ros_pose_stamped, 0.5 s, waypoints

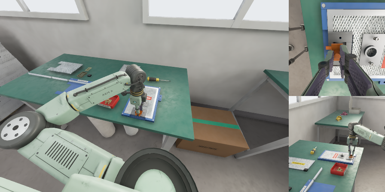R 552 130 54, 0 0 -100, 100 -1 0, 12. Base. Head 13 47. Camera 234 18 530, 67 16 -73, 23 -97 0
pose: {position: {x: 0.5515, y: 0.1296, z: 0.0536}, orientation: {x: 0.711, y: 0.703, z: -0.001, w: 0.000}}
gripper: {position: 0.0122}
base: {forward: 0.0000, left: 0.0000, turn_left: 0.000}
head: {pan: 0.231, tilt: 0.818}

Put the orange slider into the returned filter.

pose: {position: {x: 0.5524, y: 0.1305, z: 0.0520}, orientation: {x: 0.711, y: 0.703, z: -0.001, w: 0.000}}
gripper: {position: 0.0085}
base: {forward: -0.0001, left: 0.0000, turn_left: 0.000}
